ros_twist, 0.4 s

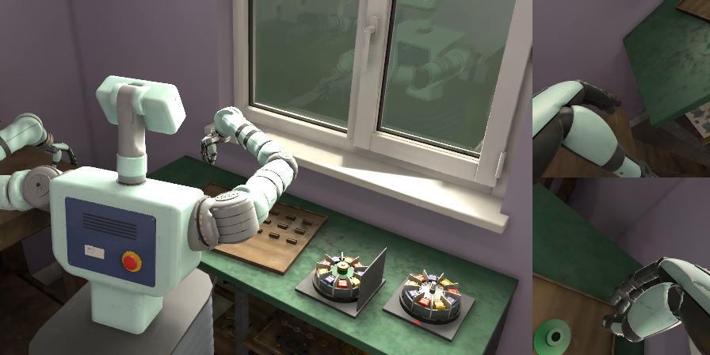R 605 72 951, 0 0 -100, 52 85 0, 11, tips 13 28 104, 20 51 106, 6 51 105. L 357 458 970, 0 0 -100, -100 0 0, 81, tips 13 10 103, 18 -89 104, 3 -90 105. Base. Camera -833 -640 1782, 82 29 -49, 34 -94 1

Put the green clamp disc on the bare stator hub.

right_twist: {linear: {x: -0.001, y: -0.002, z: -0.056}, angular: {x: 0.00, y: 0.00, z: 0.00}}
right_gripper: {position: 0.033}
right_thumb: {thumb_x: -0.002, thumb_y: -0.033, thumb_z: 0.000}
right_index: {index_x: 0.000, index_y: 0.033, index_z: 0.000}
right_middle: {middle_x: 0.000, middle_y: 0.035, middle_z: 0.000}
left_twist: {linear: {x: 0.000, y: 0.001, z: 0.000}, angular: {x: 0.00, y: 0.00, z: 0.00}}
left_gripper: {position: 0.081}
left_thumb: {thumb_x: 0.000, thumb_y: 0.000, thumb_z: 0.000}
left_index: {index_x: 0.000, index_y: 0.000, index_z: 0.000}
left_middle: {middle_x: 0.000, middle_y: 0.000, middle_z: 0.000}
cmd_vel: {linear: {x: 0.000, y: 0.000}, angular: {z: 0.000}}
